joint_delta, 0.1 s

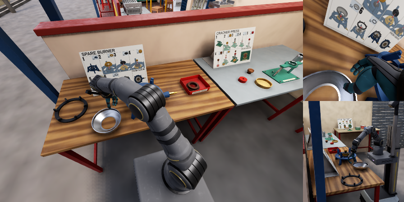R joints -30 37 4 77 -20 60 73, 497 257 885, -31 18 -93, 80 -48 -36, 34, tips 13 16 104, 18 63 105, 3 63 105. Torso joints 489. Base. Camera 14 139 1456, 62 -17 -77, -27 -96 0

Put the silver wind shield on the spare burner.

R500503499504499493503499t500500500i500499500m500500500 B500500500
